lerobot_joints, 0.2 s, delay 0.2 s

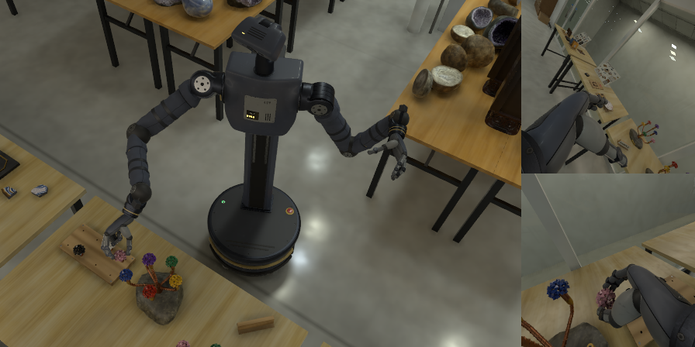R joints 41 49 -40 87 13 -57 117, 706 -400 188, 69 28 -67, 40 -92 3, 36, tips 15 22 124, 24 71 125, 6 74 125, -10 43 56, -22 42 51. L joints -8 27 81 130 91 -87 62, 320 465 405, 69 -70 -18, -70 -71 4, 96, tips 15 12 123, 21 -106 124, 4 -106 125, -13 -107 122, -28 -104 102. Torso joints 762. Base. Camera 1415 115 1618, -62 -4 -78, -13 99 5
{"right_j1.pos": 40.7, "right_j2.pos": 48.9, "right_j3.pos": -39.7, "right_j4.pos": 87.1, "right_j5.pos": 13.4, "right_j6.pos": -57.2, "right_j7.pos": 116.8, "right_grip.pos": 37, "right_thumb_x.pos": 15.0, "right_thumb_y.pos": 21.9, "right_thumb_z.pos": 124.1, "right_index_x.pos": 23.7, "right_index_y.pos": 71.4, "right_index_z.pos": 125.5, "right_middle_x.pos": 5.9, "right_middle_y.pos": 73.7, "right_middle_z.pos": 125.1, "right_ring_x.pos": -10.3, "right_ring_y.pos": 43.1, "right_ring_z.pos": 55.7, "right_little_x.pos": -21.9, "right_little_y.pos": 41.6, "right_little_z.pos": 51.0, "left_j1.pos": -8.5, "left_j2.pos": 27.4, "left_j3.pos": 81.4, "left_j4.pos": 130.1, "left_j5.pos": 90.9, "left_j6.pos": -87.5, "left_j7.pos": 61.7, "left_grip.pos": 100, "left_thumb_x.pos": 15.0, "left_thumb_y.pos": 12.0, "left_thumb_z.pos": 123.1, "left_index_x.pos": 21.1, "left_index_y.pos": -105.6, "left_index_z.pos": 124.2, "left_middle_x.pos": 4.0, "left_middle_y.pos": -106.2, "left_middle_z.pos": 125.3, "left_ring_x.pos": -12.6, "left_ring_y.pos": -106.9, "left_ring_z.pos": 121.5, "left_little_x.pos": -28.2, "left_little_y.pos": -104.4, "left_little_z.pos": 102.2, "t1.pos": 761.7, "forward.pos": 0.0, "left.pos": 0.0, "turn_left.pos": 0.0}

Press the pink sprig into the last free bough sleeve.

{"right_j1.pos": 43.2, "right_j2.pos": 45.9, "right_j3.pos": -40.1, "right_j4.pos": 92.3, "right_j5.pos": 9.5, "right_j6.pos": -67.6, "right_j7.pos": 119.7, "right_grip.pos": 22, "right_thumb_x.pos": 16.0, "right_thumb_y.pos": 35.8, "right_thumb_z.pos": 121.2, "right_index_x.pos": 22.8, "right_index_y.pos": 64.5, "right_index_z.pos": 124.2, "right_middle_x.pos": 5.9, "right_middle_y.pos": 66.7, "right_middle_z.pos": 123.1, "right_ring_x.pos": -10.5, "right_ring_y.pos": 43.5, "right_ring_z.pos": 55.5, "right_little_x.pos": -21.5, "right_little_y.pos": 41.6, "right_little_z.pos": 51.1, "left_j1.pos": -8.5, "left_j2.pos": 27.4, "left_j3.pos": 81.4, "left_j4.pos": 130.1, "left_j5.pos": 90.9, "left_j6.pos": -87.5, "left_j7.pos": 61.6, "left_grip.pos": 100, "left_thumb_x.pos": 15.0, "left_thumb_y.pos": 12.0, "left_thumb_z.pos": 123.1, "left_index_x.pos": 21.1, "left_index_y.pos": -105.6, "left_index_z.pos": 124.2, "left_middle_x.pos": 4.0, "left_middle_y.pos": -106.2, "left_middle_z.pos": 125.3, "left_ring_x.pos": -12.6, "left_ring_y.pos": -106.9, "left_ring_z.pos": 121.5, "left_little_x.pos": -28.2, "left_little_y.pos": -104.4, "left_little_z.pos": 102.2, "t1.pos": 761.9, "forward.pos": 0.0, "left.pos": 0.0, "turn_left.pos": 0.0}
